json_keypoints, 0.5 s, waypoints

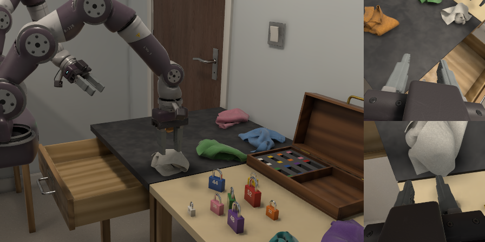R 494 -265 905, 0 0 -100, 100 3 0, 41. L 411 175 992, 52 -63 -58, -77 -64 0, 50. Base. Camera -18 -1278 1363, 45 83 -31, 88 -47 2
{"right": {"points": [494.0, -264.8, 1025.5, 463.9, -265.8, 905.4, 524.6, -263.8, 905.5]}, "left": {"points": [349.2, 250.4, 1061.2, 384.4, 152.6, 991.8, 438.4, 197.2, 991.7]}, "base": [0.0, 0.0, 0.000]}

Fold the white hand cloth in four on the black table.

{"right": {"points": [488.3, -264.8, 1028.2, 459.0, -265.7, 907.9, 519.7, -263.7, 908.5]}, "left": {"points": [343.4, 250.6, 1062.8, 379.1, 152.7, 993.7, 433.2, 197.4, 993.9]}, "base": [-2.3, -0.2, 0.000]}
